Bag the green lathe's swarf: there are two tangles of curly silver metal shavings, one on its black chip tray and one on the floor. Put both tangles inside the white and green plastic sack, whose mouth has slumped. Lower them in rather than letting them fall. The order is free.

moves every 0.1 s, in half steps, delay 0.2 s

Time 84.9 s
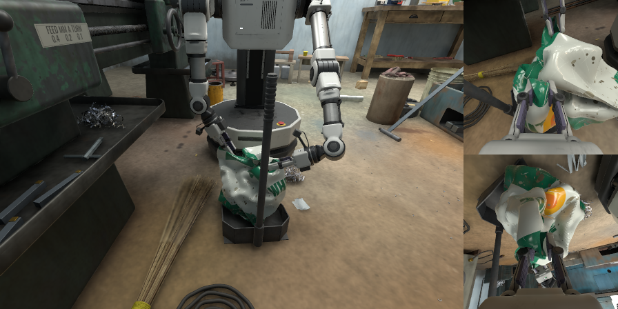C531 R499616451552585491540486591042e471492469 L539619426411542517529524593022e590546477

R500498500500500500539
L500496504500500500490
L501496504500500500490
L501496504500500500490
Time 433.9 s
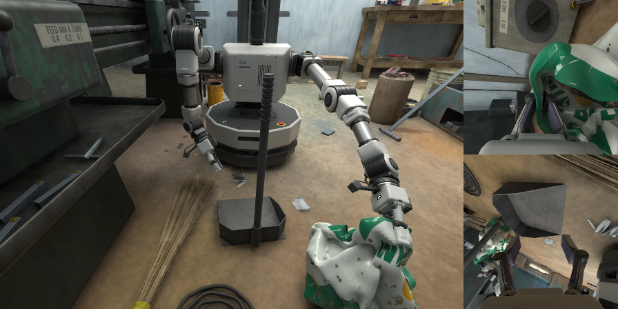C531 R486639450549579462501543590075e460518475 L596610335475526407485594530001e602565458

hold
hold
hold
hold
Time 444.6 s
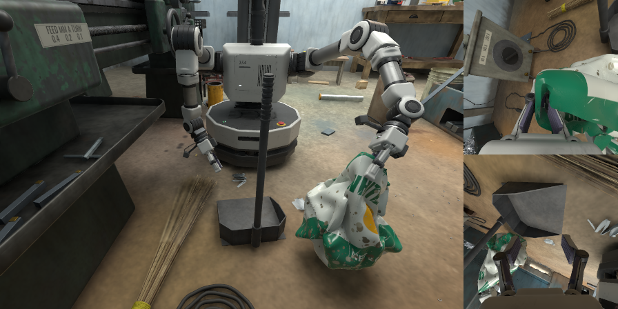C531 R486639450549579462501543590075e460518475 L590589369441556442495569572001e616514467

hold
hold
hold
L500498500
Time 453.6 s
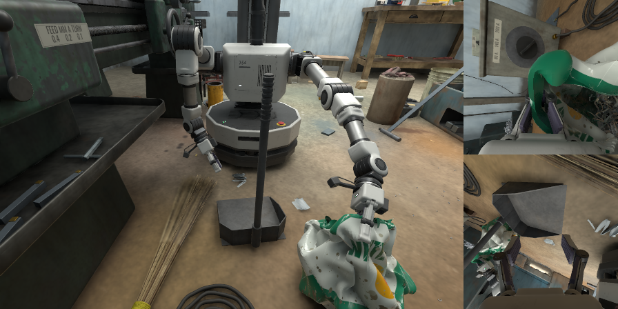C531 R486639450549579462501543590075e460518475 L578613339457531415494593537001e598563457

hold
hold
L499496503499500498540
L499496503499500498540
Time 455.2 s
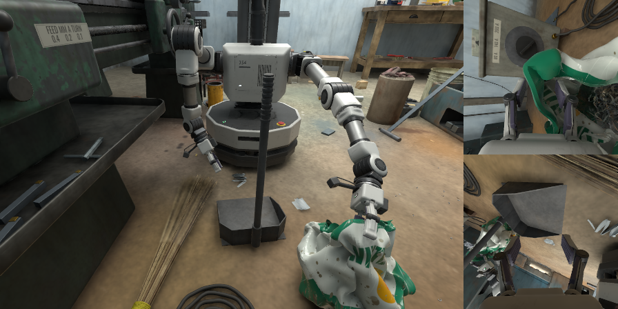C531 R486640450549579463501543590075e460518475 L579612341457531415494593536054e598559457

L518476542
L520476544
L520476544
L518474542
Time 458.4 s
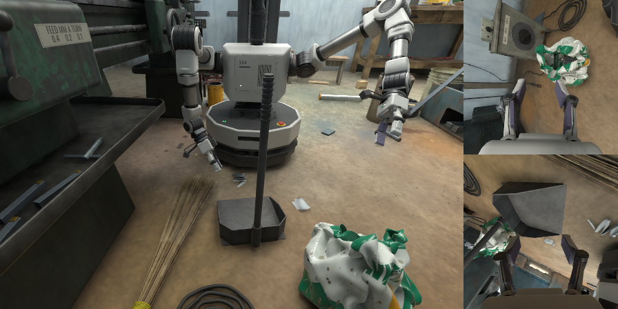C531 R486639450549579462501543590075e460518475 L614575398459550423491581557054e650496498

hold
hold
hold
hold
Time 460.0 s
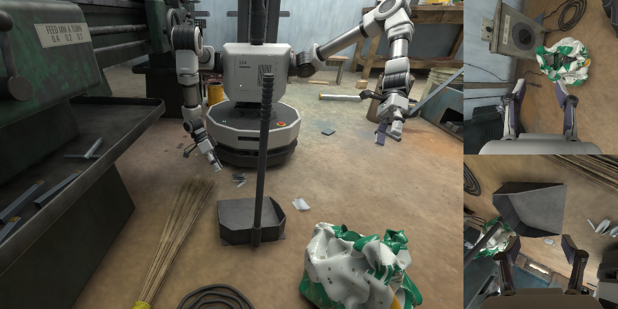C531 R486639450549579462501543590075e460518475 L614575398459550423491581557054e650496498

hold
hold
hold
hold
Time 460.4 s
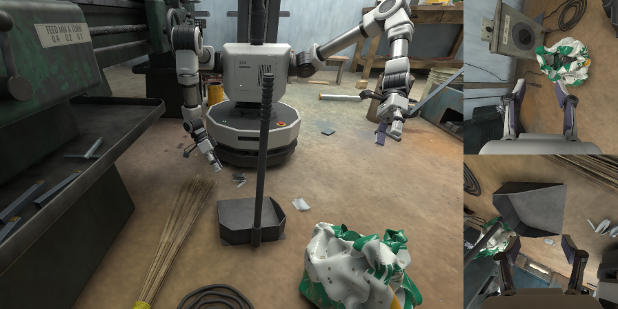C531 R486639450549579462501543590075e460518475 L614575398459550423491581557054e650496498

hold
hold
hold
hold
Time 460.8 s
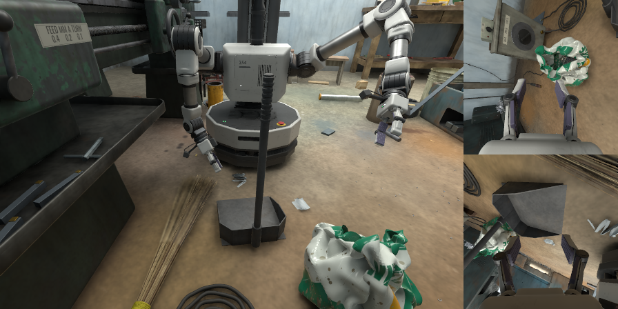C531 R486639450549579462501543590075e460518475 L614575398459550423491581557054e650496498

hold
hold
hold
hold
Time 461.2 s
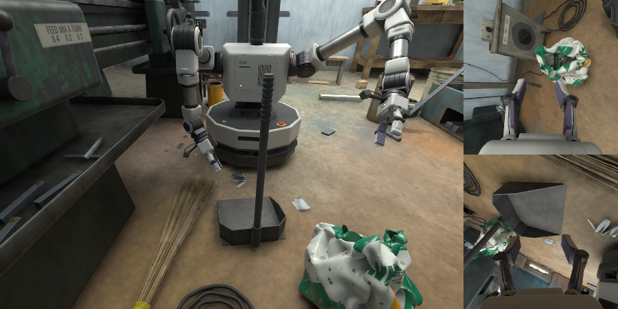C531 R486639450549579462501543590075e460518475 L614575398459550423491581557054e650496498

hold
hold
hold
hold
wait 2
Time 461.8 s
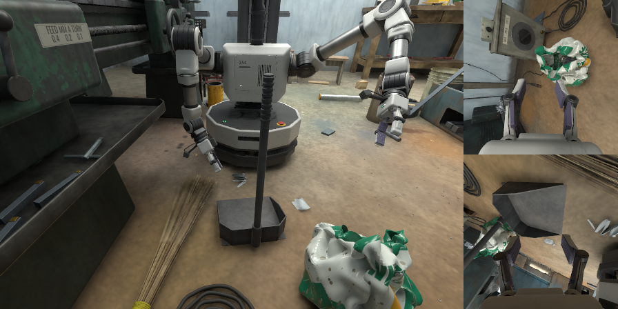C531 R486639450549579462501543590075e460518475 L614575398459550423491581557054e650496498

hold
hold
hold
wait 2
R500498500500500500521 L498498501502500499540
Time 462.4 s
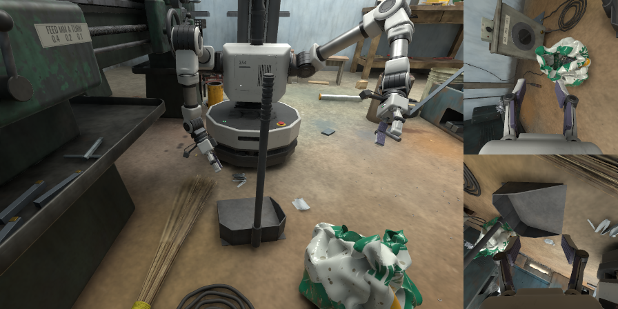C531 R486639450549579462501543590075e460518475 L614575398459550423491581557054e650496498

L498498501502500499540
L500498500500500500539
L501498502
hold
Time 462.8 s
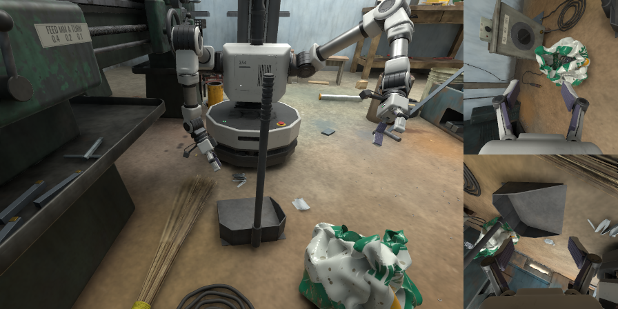C531 R486639450549579463501542591096e460518475 L614575398459550424491581558094e649496498

hold
hold
hold
hold
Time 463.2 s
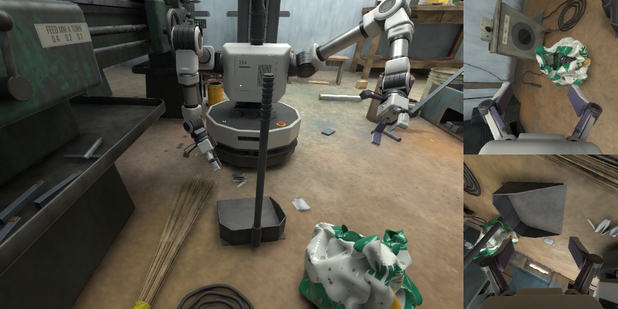C531 R486639450549579463501543591096e460518475 L614575398459550423491581558096e650496498

hold
hold
hold
hold
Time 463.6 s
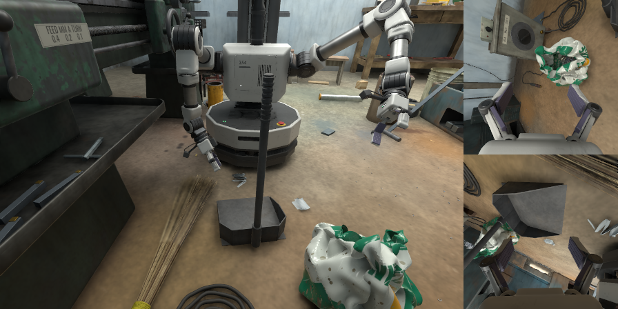C531 R486639450549579463501543591096e460518475 L614575398459550423491581558096e650496498

hold
hold
hold
hold
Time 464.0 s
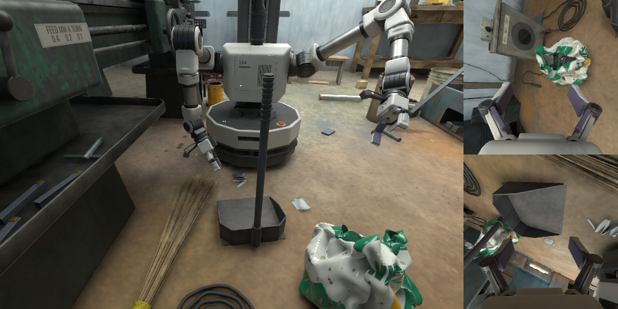C531 R486639450549579463501543591096e460518475 L614575398459550423491581558096e650496498

done
